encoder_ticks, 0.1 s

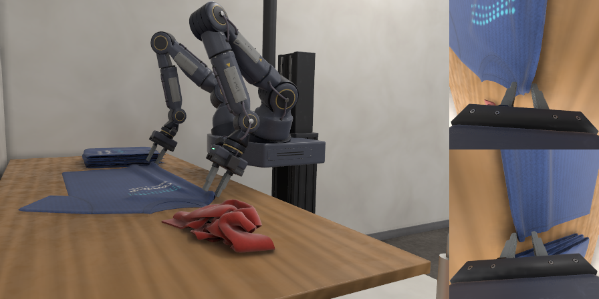R joints 11 43 -33 139 -33 -40 -90, 344 -329 834, 50 -1 -87, 87 -1 50, 31. L joints -8 54 -47 141 -35 -49 -75, 348 299 835, 49 0 -87, -87 1 -49, 31. Torso joints 569. Base. Camera 809 1300 1086, -44 -89 -12, -90 45 1
2175,2542,1669,3624,1670,1589,1020,31,1962,2660,1514,3647,1651,1493,1194,31,569,0,0,2048

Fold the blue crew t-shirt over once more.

2161,2483,1652,3653,1648,1632,1022,34,1948,2599,1487,3678,1611,1526,1193,34,569,0,0,2048
